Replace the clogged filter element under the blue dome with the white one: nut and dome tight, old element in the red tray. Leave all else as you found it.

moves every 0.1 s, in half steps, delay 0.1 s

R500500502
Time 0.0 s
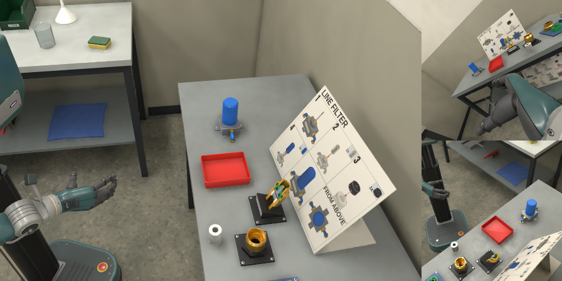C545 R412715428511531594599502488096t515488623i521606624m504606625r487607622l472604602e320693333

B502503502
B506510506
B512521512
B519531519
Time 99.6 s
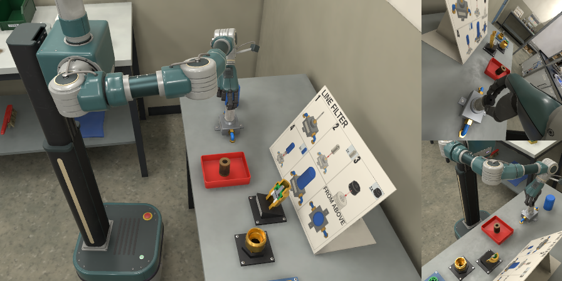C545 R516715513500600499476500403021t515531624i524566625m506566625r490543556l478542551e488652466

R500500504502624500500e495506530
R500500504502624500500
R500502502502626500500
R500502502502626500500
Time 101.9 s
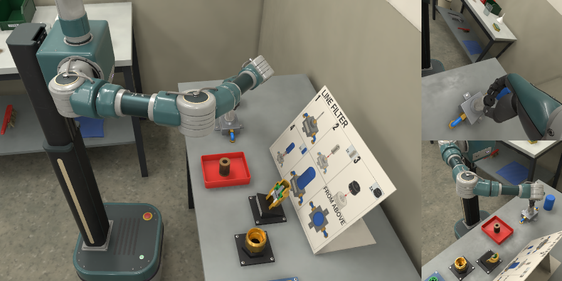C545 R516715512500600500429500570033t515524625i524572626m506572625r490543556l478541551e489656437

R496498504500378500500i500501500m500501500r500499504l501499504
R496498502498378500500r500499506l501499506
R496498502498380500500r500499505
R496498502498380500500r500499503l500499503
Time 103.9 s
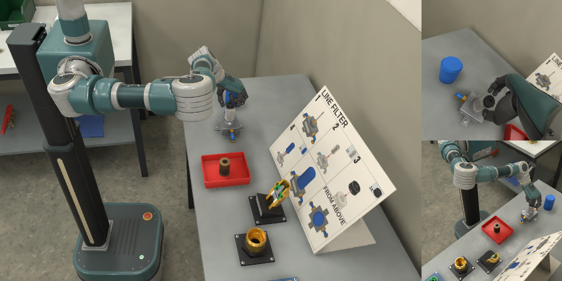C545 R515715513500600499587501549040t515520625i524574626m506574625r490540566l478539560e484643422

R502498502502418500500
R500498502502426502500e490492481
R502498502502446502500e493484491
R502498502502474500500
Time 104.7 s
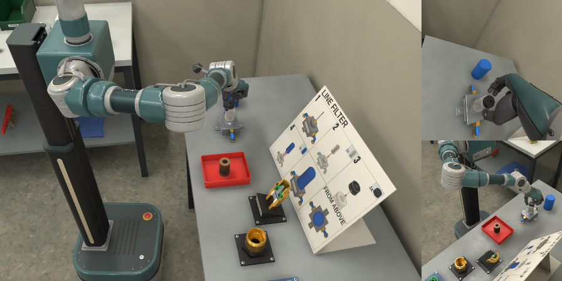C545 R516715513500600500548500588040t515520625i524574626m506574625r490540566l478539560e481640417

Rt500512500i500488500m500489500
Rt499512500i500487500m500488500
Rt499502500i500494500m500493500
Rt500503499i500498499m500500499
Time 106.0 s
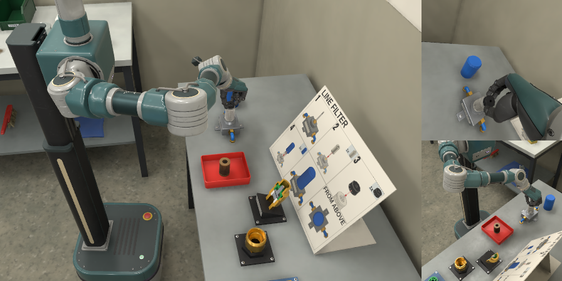C545 R516715513499600500588501548021t515528624i523563625m506564625r490540559l479539554e484644421

R498500502500616498500
R498498502498620498500
R498498502498624500500r500501499l500501499
R496498504498624502500
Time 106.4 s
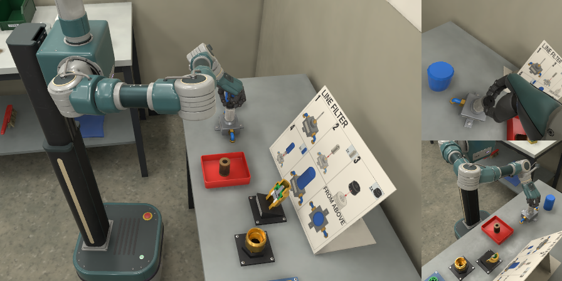C545 R516715513500600501594500465021t514528624i523563625m506564625r490541557l479540552e489646441

R496498502498624502500e506524599
R496498502500624502500r499501499l500501499
R496498502500624500500
R494498501500624500500e493510570
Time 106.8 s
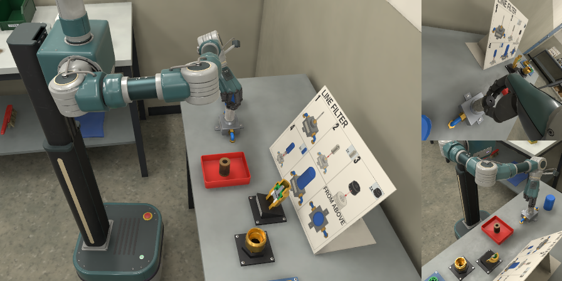C545 R516715513500600501542500409021t514528624i523563626m506565625r490542556l478542551e489653458

R494498503500624502500e490486565
R494498503500624502500e491492551
R496498504500624500500e495510532
R496498504502622500500
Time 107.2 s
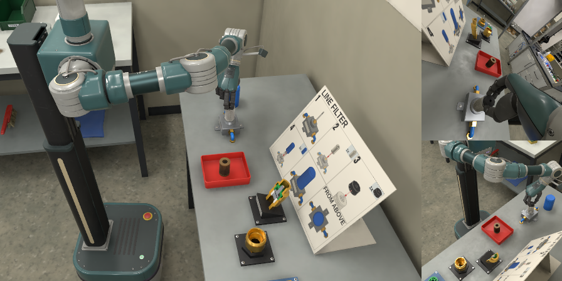C545 R516715512500600499456499410021t516528624i524564626m506565625r490542556l478542551e488652468

R496498504502622500500
R496498504502624500500
R496498504502624500500
R496500504502624498500
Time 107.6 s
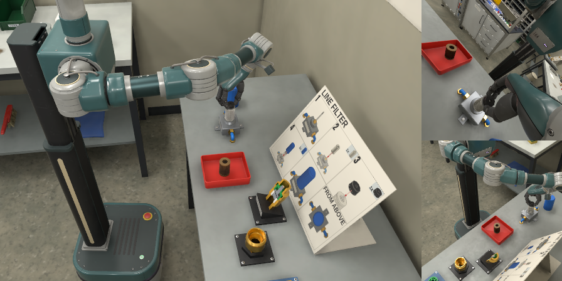C545 R516715512500600499403500477021t516528625i524564626m506565625r490542556l478542551e489657459

R498500504502624498500
R498498504500624500500
R498498504502624500500
R500498504502618500500
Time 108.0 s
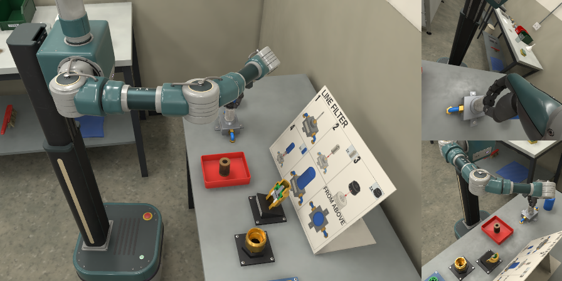C545 R516715512500600499421501561021t516528625i524564626m506564625r490542556l478542551e488657434

R498498504502578500500
R500498504502534500500
R500498504
hold
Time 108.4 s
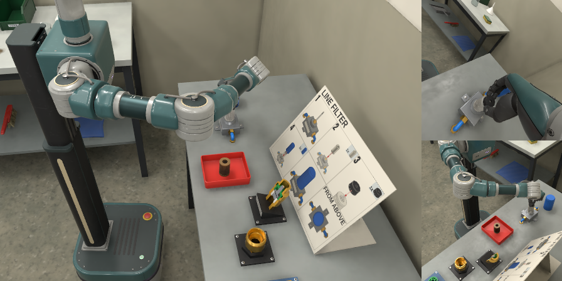C545 R516715512500600500457500590021t516528625i523563626m506564625r490542556l478542551e486655425

Rt501523492i499488496m500490495
Rt500509498i499495499m500496499
R500496504t500499500i500501500m500501500
hold
R500498502500496500500t500499500i500502500m500502500
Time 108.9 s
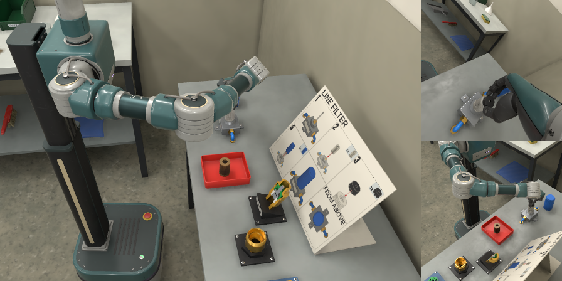C545 R516715513500600500457500590025t516525625i524565626m506565625r490542556l478542551e486655425

R498498502500486500500t500499500i499502500m500503500
R498500502500470500500t500497500i499506500m500505500r500500501l500500501
R498500502498436498500t499493499i500509500m500508500r500500503l501498503
R498502502498404498500t499495499m500506500r500499503l501497504
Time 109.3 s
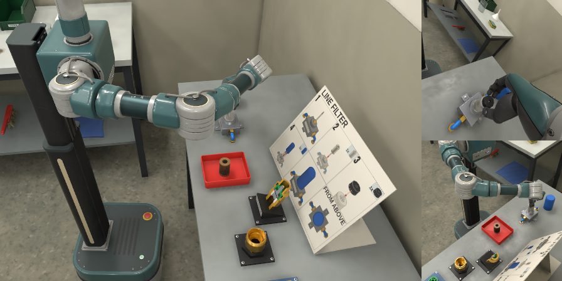C545 R516715512501600500430500571038t516520625i523573626m506573625r490542558l478541553e488656431

R496500504500384500500i500503500r500498506l500499504
R496500504498378502500r500499505l500500503
R496498502498378500500t500501500l500500503
R496498502498378500500r500500502
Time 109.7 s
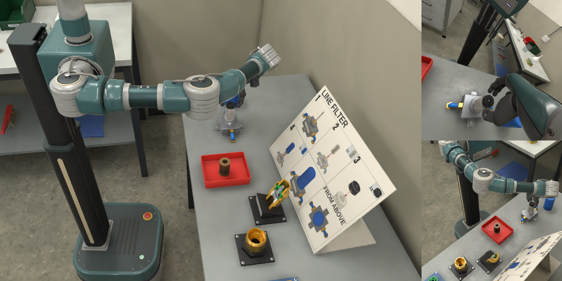C545 R516715513500600501400500505041t515519624i523574626m506574625r490541563l478540557e490658454

R496498500498378500500r500500502l500500502
R496498500498378498500l501500501e489468567
R498498500498378498500r500500501l501500501
R498498498498380498500
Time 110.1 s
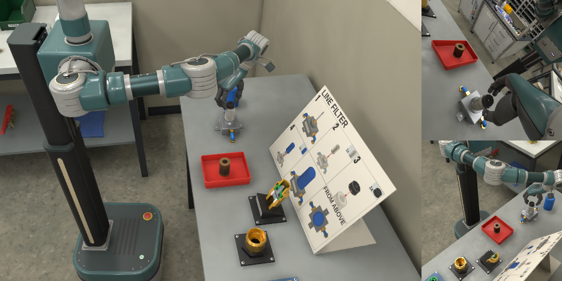C545 R516715513500600501432501426040t515519624i523574626m506574625r490541565l479540559e488652467

R498500498498380500500e501488492
R498500498498380500500e507504473
R498502500498380500500e509514455
R498500500500380498500e508500440
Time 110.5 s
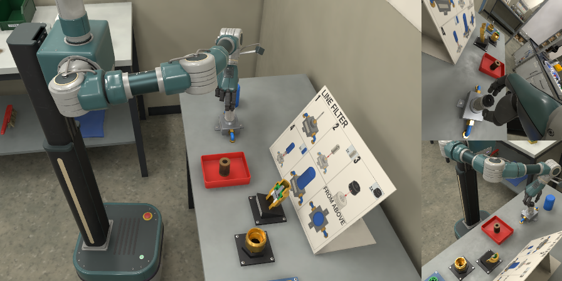C545 R516715513499600500523500403040t515519624i523574626m506574625r490540566l479540559e489651462

R498500500500380498500
R500496500500380498500
R498500500500380500500
R498500500500380500500
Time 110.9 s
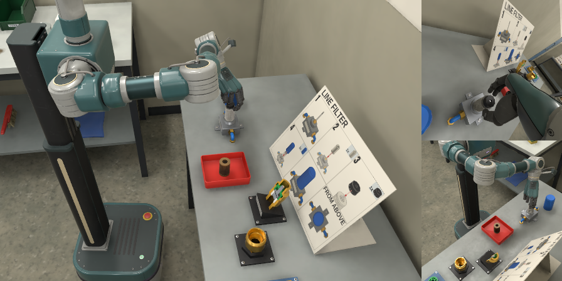C545 R516715513500600500584500445040t515519624i523574626m506574625r490540566l479540559e489645447

R498500500500380500500
R498498500500380500500
R498500500500384500500
R500500500502390500500
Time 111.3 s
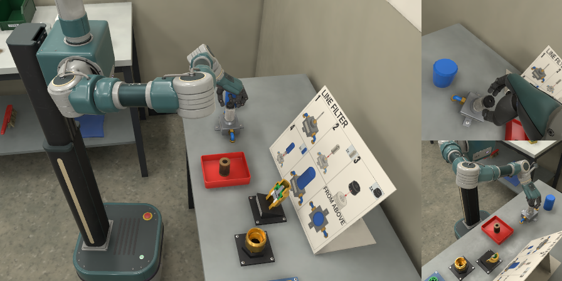C545 R516715513500600499596500528040t515519624i523574626m506574625r490540566l479540559e485643426

R502500500502402500500
R502498502502416500500
R500498502502424502500e490490481
R502498502502442502500e493486489
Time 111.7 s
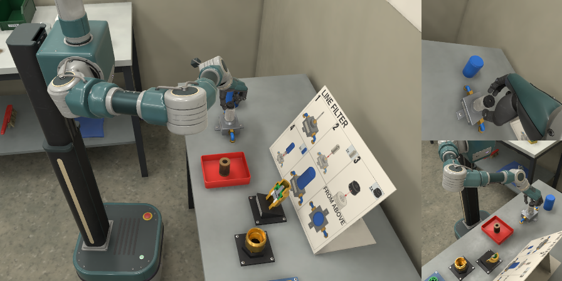C545 R515715512500600499555501583040t515519624i523574626m506574625r490540566l479540559e481642417

R502498502502470500500
hold
hold
hold
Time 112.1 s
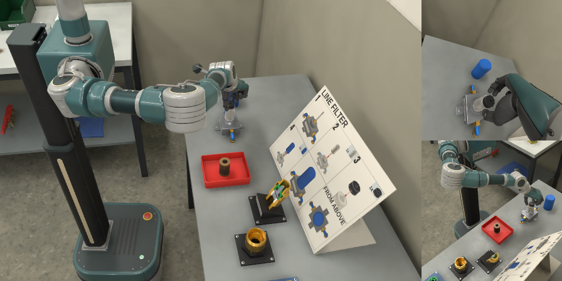C545 R516715512500600500549500587040t515519624i523574626m506574625r490540566l479540559e481641416

Rt500505500i501493499m500495500
Rt500510500i501488499m500489500
Rt500511500i500487500m500488500
Rt500510500i500495500
Rt500500499i499498500m500499500
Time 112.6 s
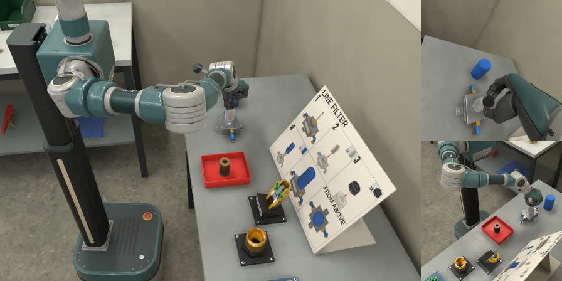C545 R516715512500600500549500587023t515526625i524565626m506564626r490540566l479540559e481641416

Rt501510497i499494498m500496498r500500499
Rt502520493i498489496m500490495r500500497l500500497
Rt503528490i497485495m500487494
R498500502500512500500r500500497e502506502
R498500502500538500500t503527490i497485495m500487494r500500497l501501498e504524498
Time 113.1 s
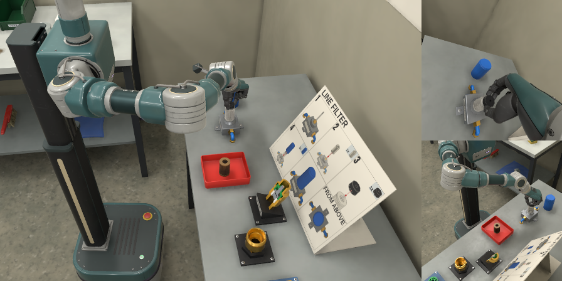C545 R516715512500600500551500586021t515528624i524564626m506564625r490540562l478540556e481641416

R498500502500560500500l501501498
R498500502500572500500r500500497l501501498
R498500504498586500500
R498500504498602500500r500501497l500500498
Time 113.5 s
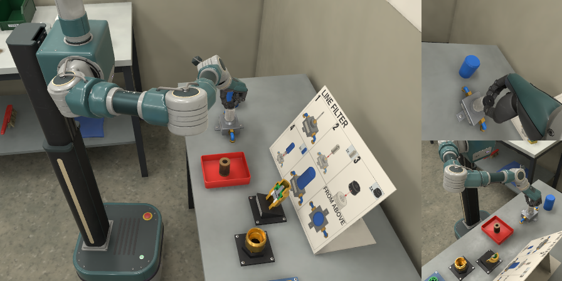C545 R516715512500600500591500543021t515528624i524564626m507564625r490540559l479541554e483644420

R498500504500614500500
R498500504500622500500r500501498l500500498
R498500504498624500500
R498500504498624500500
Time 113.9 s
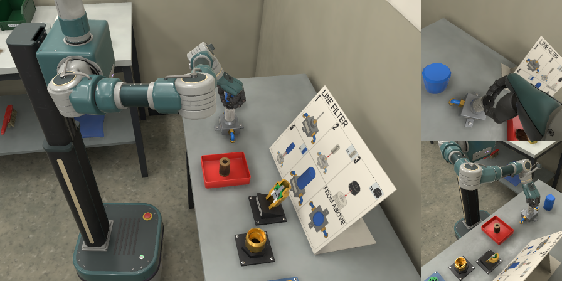C545 R516715512500600501595500469021t515528624i524564626m507564625r490541557l478541552e488646440

R496500504498624502500i498485495r500501499l500501499e506512603
R498500504500624502500
R498500504500624500500
R496500504500624500500e495528570
